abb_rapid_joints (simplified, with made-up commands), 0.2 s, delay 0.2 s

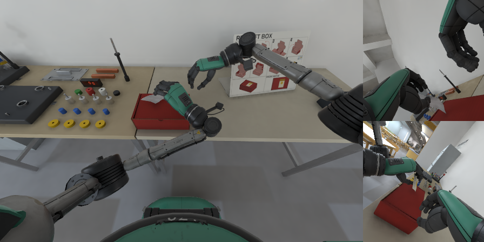R joints 82 35 -72 68 128 -69 -69, 571 -62 954, -5 34 -94, -1 94 34, 17, tips 15 31 124, 21 62 126, 4 62 125, -12 63 121, -28 65 110. L joints 42 3 -66 95 -74 -115 65, 501 65 970, 55 68 -48, -37 -31 -88, 20, tips 15 -28 124, 21 -64 126, 5 -64 126, -13 -64 121, -28 -66 110. Torso joints 233. Base. Head 0 45. Camera 139 0 1276, 60 0 -80, 0 -100 0
T_ROB_R: MoveAbsJ [82.3,35.0,-72.2,67.5,128.0,-69.3,-69.0], v10, fine, tool0;
T_ROB_R: g_MoveTo 16.5;
T_ROB_R: Set_thumb [14.6,30.9,124.3];
T_ROB_R: Set_index [21.1,62.4,125.6];
T_ROB_R: Set_middle [4.1,62.4,125.5];
T_ROB_R: Set_ring [-12.2,63.2,121.4];
T_ROB_R: Set_little [-27.5,64.8,109.7];
T_ROB_L: MoveAbsJ [41.7,3.1,-66.1,94.9,-73.9,-115.0,64.6], v10, fine, tool0;
T_ROB_L: g_MoveTo 20.3;
T_ROB_L: Set_thumb [15.2,-28.5,123.7];
T_ROB_L: Set_index [20.8,-64.0,125.6];
T_ROB_L: Set_middle [4.5,-63.7,125.7];
T_ROB_L: Set_ring [-12.7,-64.4,121.4];
T_ROB_L: Set_little [-27.8,-66.4,109.5];
Set_torso [233.4];
Set_base [0.0,0.0,0.0];
Set_head [0.1,45.0];

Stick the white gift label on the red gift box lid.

T_ROB_R: MoveAbsJ [82.3,35.0,-72.2,67.6,127.9,-69.2,-68.9], v10, fine, tool0;
T_ROB_R: g_MoveTo 16.6;
T_ROB_R: Set_thumb [14.4,30.5,124.6];
T_ROB_R: Set_index [21.1,62.3,125.9];
T_ROB_R: Set_ring [-12.2,63.0,121.3];
T_ROB_R: Set_little [-27.6,64.7,109.6];
T_ROB_L: MoveAbsJ [37.9,6.9,-60.8,105.3,-70.1,-106.6,62.9], v300, fine, tool0;
T_ROB_L: g_MoveTo 20.6;
T_ROB_L: Set_thumb [15.2,-28.9,124.7];
T_ROB_L: Set_index [20.8,-63.5,125.6];
T_ROB_L: Set_middle [4.5,-63.8,125.7];
T_ROB_L: Set_ring [-12.7,-64.3,121.5];
T_ROB_L: Set_little [-27.9,-65.6,109.4];
Set_base [0.1,0.1,0.0];
